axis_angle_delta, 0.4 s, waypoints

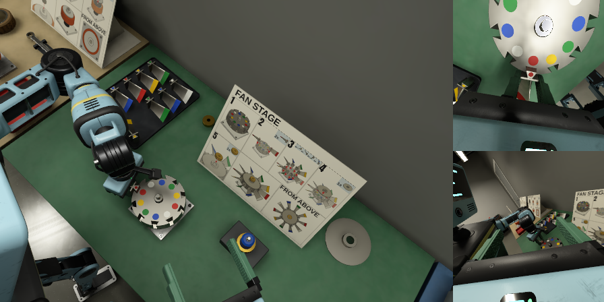R 418 -197 1266, 6 100 -7, 95 -8 -31, 110. L 362 112 941, 0 0 -100, -79 -61 0, 31. Base. Camera 369 -263 1828, 29 35 -89, 86 -50 9

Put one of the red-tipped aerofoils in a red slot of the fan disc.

right position: 0.0 0.0 0.0; rotation: -0.35 0.85 -0.39 0.1
left position: 0.0 0.0 -1.1; rotation: -0.27 0.54 0.80 0.9; gripper: 0.0
base: 0.0 0.0 0.0
